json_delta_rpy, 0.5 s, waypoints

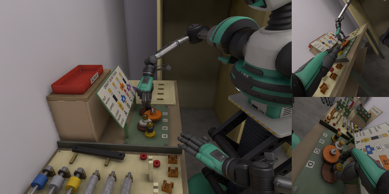R 414 -306 74, -1 -1 -100, 52 86 -1, 29, tips 16 24 124, 24 67 125, 7 70 125, -10 43 57, -22 42 51. L 319 109 52, 16 -44 -88, -31 83 -47, 29, tips 55 -104 74, 26 -141 100, 5 -153 102, -18 -145 97, -40 -122 85. Base. Camera 575 507 547, -16 -87 -47, -98 20 -3

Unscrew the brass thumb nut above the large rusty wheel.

{"right": {"position": {"x": 0.3, "y": 1.4, "z": 0.1}, "rotation": {"roll": 0.2, "pitch": -0.3, "yaw": -41.2}, "grip": 0.32, "thumb": {"thumb_x": -1.0, "thumb_y": -0.2, "thumb_z": 0.0}, "index": {"index_x": 0.0, "index_y": 2.0, "index_z": 0.4}, "middle": {"middle_x": 0.0, "middle_y": -0.5, "middle_z": 0.2}, "ring": {"ring_x": 0.1, "ring_y": -3.7, "ring_z": 5.4}, "little": {"little_x": 0.6, "little_y": -2.8, "little_z": 5.7}}, "left": {"position": {"x": 0.3, "y": 0.2, "z": -0.1}, "thumb": {"thumb_x": 0.3, "thumb_y": -0.2, "thumb_z": -0.8}, "index": {"index_x": 0.9, "index_y": -2.1, "index_z": -2.9}, "middle": {"middle_x": 0.3, "middle_y": 0.4, "middle_z": 0.1}, "ring": {"ring_x": -0.2, "ring_y": 0.2, "ring_z": 0.0}, "little": {"little_x": -0.1, "little_y": 0.0, "little_z": 0.0}}, "base": {"forward": 0.1, "left": -0.1, "turn_left": 0.0}}
